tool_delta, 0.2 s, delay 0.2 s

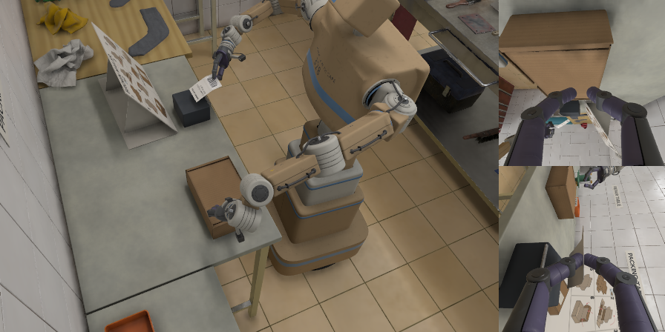R -81 1040 1191, -23 9 -97, -13 -99 -6, 0, tips 0 -4 145, 0 8 146. L -33 1052 638, -26 77 58, -91 1 -42, 12, tips 0 14 146, 0 -14 147. Base. Camera 1189, 4 80 60, 100 -5 0

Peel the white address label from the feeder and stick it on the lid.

R537510575503499503500t500509496i500488494 L486503510499500500488t500492500i500508500 B500500500
